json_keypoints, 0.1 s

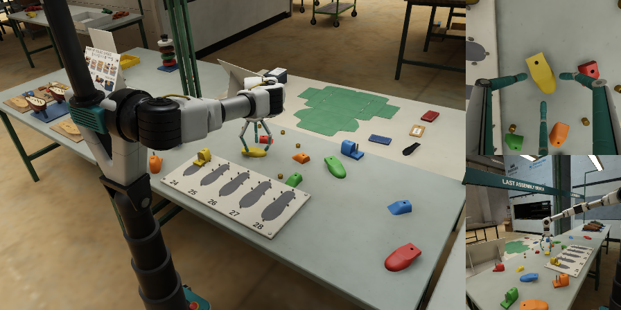R 651 -56 47, 0 0 -100, 89 -46 0, 79, tips 0 -46 199, 40 23 199, -39 23 199. Base. Camera -483 -826 954, 64 52 -57, 57 -82 -10
{"arm": {"points": [651.4, -56.8, 167.5, 607.2, -33.3, 47.6, 695.1, -79.3, 47.3], "thumb": [0.0, -46.2, 199.3], "index": [40.1, 23.1, 199.2], "middle": [-39.2, 22.9, 199.0]}, "base": [0.0, 0.0, 0.000]}

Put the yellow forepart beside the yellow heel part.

{"arm": {"points": [651.6, -56.6, 159.7, 607.4, -32.9, 39.8, 695.6, -79.1, 39.5], "thumb": [0.0, -46.5, 199.4], "index": [40.4, 23.2, 199.2], "middle": [-39.6, 23.0, 199.0]}}
